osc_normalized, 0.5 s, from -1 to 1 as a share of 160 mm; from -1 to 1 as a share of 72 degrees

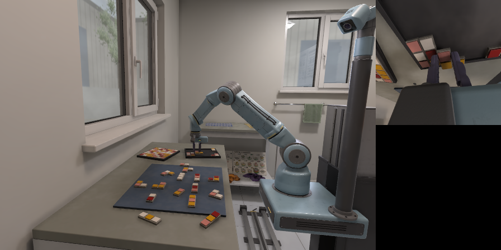R 545 -283 39, 1 0 -100, -98 -18 -1, 23. Base. Camera 413 978 386, 14 -98 -15, -99 -14 1

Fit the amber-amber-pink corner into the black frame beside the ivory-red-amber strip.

[0.013, 0.008, -0.062, -0.003, 0.001, 0.000, 0.51, 0.000, 0.000, 0.000]
